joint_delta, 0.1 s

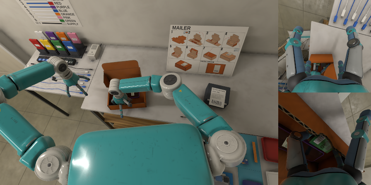R joints 85 -2 -83 63 81 -74 -7, 410 125 778, 3 6 -100, 3 100 6, 72, tips 0 -43 123, 94 0 110, 0 42 123, -93 0 111. L joints 108 73 -116 99 111 -65 -100, 477 357 919, 0 0 -100, 73 68 0, 126, tips 0 73 123, 72 0 123, 0 -73 123, -73 0 123. Torso joints 394. Base. Camera -10 -69 1653, 48 8 -87, -6 -99 -13

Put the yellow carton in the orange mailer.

R500500500499501500499501t500500500i502500498m500500500r498500498 Lt500500500i500500500m500500500r500500500 B500500500
